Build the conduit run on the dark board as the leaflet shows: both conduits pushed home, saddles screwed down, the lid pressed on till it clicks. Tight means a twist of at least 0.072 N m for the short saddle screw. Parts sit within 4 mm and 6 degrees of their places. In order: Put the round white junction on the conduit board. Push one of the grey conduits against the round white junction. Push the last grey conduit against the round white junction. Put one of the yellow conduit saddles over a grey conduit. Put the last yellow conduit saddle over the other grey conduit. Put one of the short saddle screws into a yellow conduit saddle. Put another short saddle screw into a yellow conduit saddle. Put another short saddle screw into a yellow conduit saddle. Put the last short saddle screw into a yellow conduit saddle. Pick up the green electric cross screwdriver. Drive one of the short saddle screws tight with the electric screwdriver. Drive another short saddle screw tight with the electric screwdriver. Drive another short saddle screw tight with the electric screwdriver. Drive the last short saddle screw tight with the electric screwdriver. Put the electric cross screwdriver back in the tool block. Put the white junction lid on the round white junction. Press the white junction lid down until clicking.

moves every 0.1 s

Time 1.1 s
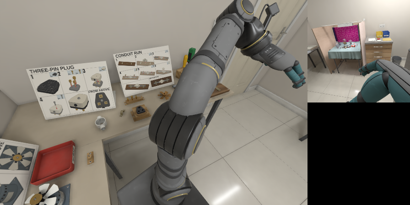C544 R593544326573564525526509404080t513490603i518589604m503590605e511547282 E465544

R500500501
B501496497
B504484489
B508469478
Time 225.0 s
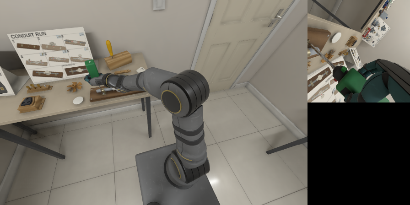C552 R426600372453518586412501452036t515515604i520564605m505563605e520550297 E484553

hold
Rt500525493
hold
R501494501
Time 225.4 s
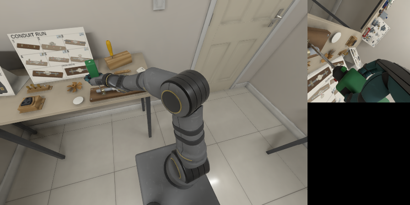C552 R426600372453518586412500452036t515515604i520564605m505563605e520550297 E484553

R501485501
R508479504t499525493
R519478509500502500500
R534483517500505500500
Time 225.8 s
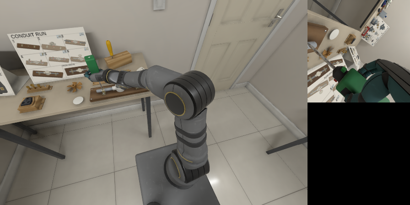C552 R429594374454518587412500453036t514515604i520564605m505564605e522549295 E484553

R547490524500507500500
R556495529500508500500
R561498531500509500500t499525493
R562499531500509500500
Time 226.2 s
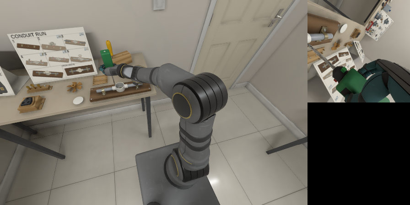C552 R447592383462518591408501461036t513515604i520564605m505564605e526547292 E484553

R562500531500509500500
R561500531500509500500
R560501531500509500500
R550507525500508500500
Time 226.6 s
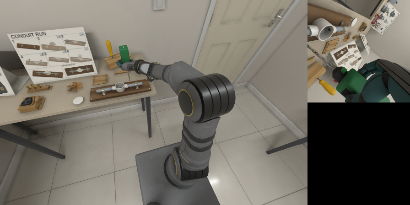C552 R467593393471518594405501470036t513515604i520564605m505564605e529547291 E484553

R532515516
R514518507
R505513503
hold
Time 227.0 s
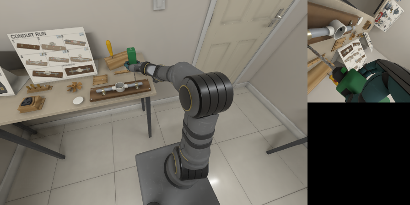C552 R473598396474518595404501473036t513515604i520564605m505564605e530547294 E484553

R501501500
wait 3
R500499500
R499499500
Rt499524493m500490497
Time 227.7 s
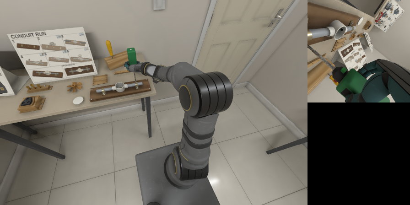C552 R473598396474518595404501473036t512515604i520564605m505564605e530547294 E484553

hold
hold
hold
R500502499
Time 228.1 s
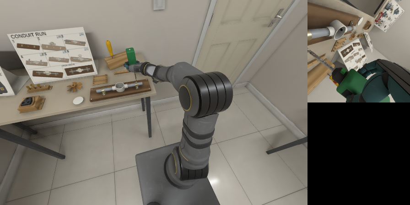C552 R472598396474518595404501473036t510515604i520564605m506564605e530547294 E484553

R500504499
R500506499
R500505499t503524493m499489497
hold
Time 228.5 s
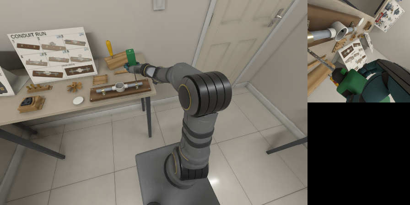C552 R472600396474517595404501473036t510515604i520564605m506564605e529548295 E484553

hold
hold
R501501501
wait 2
R501498501t505524494m500488497
R501495501
